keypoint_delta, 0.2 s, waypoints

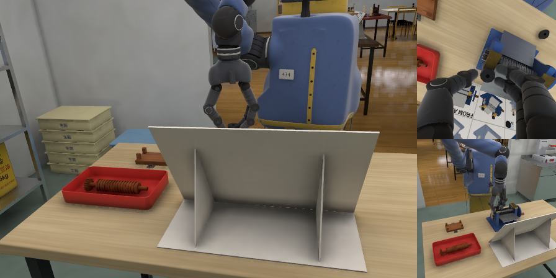R 43 322 890, 0 100 0, 100 0 9, 36, tips 0 -30 176, 15 29 178, -15 29 178. Camera 492, -3 38 93, 100 7 0

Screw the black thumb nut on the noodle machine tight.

R501499499510500480488500521t500501500i500500500m500500500
